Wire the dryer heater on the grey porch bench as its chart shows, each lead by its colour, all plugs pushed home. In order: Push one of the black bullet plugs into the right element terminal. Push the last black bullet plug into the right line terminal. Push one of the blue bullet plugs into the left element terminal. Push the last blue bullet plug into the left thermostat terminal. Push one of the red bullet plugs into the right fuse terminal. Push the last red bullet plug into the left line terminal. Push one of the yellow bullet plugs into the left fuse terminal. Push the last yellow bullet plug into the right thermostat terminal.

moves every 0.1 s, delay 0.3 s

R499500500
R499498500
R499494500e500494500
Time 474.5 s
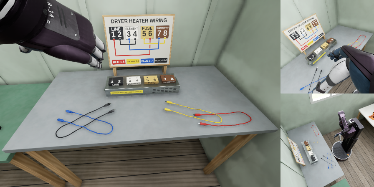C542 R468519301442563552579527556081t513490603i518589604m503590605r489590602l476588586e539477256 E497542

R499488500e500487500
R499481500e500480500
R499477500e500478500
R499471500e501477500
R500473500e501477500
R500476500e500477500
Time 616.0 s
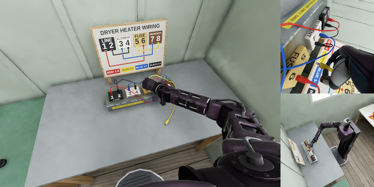C553 R509638378500544590400495503003t515527590i515548591m506538553r492535547l482535543e575594296 E485553

hold
hold
hold
hold
R499502499
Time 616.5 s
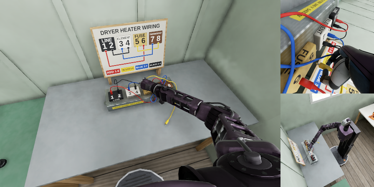C553 R507643382499542591400498500003t515527590i515548592m506538553r492536547l482535543e570597296 E485553

R499505499501499499500
R499506499
R500505499
R500504499
R499504499
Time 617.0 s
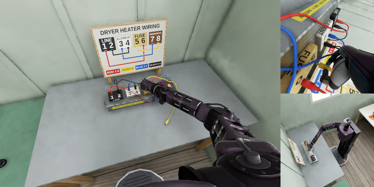C553 R507644382498541591400498499003t515527590i515548592m506538553r492536547l482535543e569599295 E485553

hold
hold
R500501499
hold
hold
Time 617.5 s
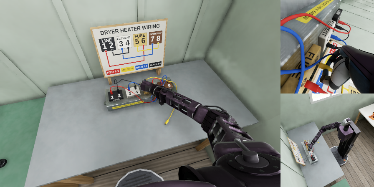C553 R507646382498541591400498499003t515527590i515548592m506538553r492536547l482535543e568600294 E485553

R499502500500500501500t501511495i502489494
R500503500500500502500t502515492i503485491
R500505499500500502500t502515492
R501506499500501502500i501485490
hold
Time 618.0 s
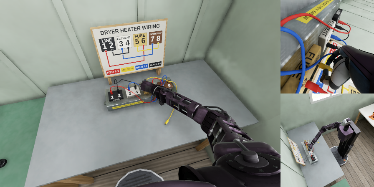C553 R507646382498541591400496499002t514528590i517548592m506538553r492536547l482535543e567601293 E485553

hold
hold
R501505500499500501500t503516491i503484489
R501507500498500502500t503517490i503483488
R501509500498500503500
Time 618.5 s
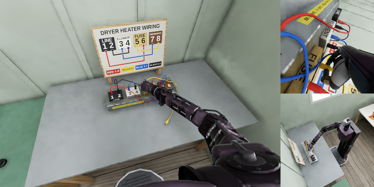C553 R508647382497541591400494500002t513528590i516548592m506538553r492536547l482535543e566603292 E485553

R501510500498500503500i504482488
R502511500
R502512501499500501500
hold
hold
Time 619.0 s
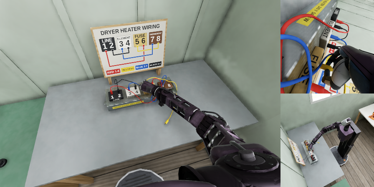C553 R508648382495543590401489500001t512529589i515548592m506538553r492536547l482535543e564605291 E485553

Rt506517491
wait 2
R501504500500500497500
R500501500500500495500
R500500500500500495500
R499499500500500496500
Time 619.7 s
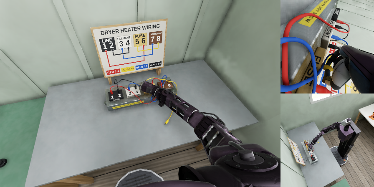C553 R508649383495543590401489500001t511529589i515548592m506538553r492536547l482535543e564606291 E485553

Rt504512494i503488492m500500502r500500501l500500501
R500500500t502502500i500499498m500499506r500499505l500499503
Rt502494501i499508500l501497505
Rt502493501i499509500m499500505r500499506l501498505
Rt501493501i499508500m499500505r500499504
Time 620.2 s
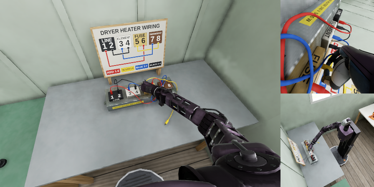C553 R507648382497543590400495499002t513529590i515548592m506537554r492536548l482535543e566603293 E485553

Rt500497500i499506500l500500502
Rm500500502
Rl500500501
hold
Ri500499500
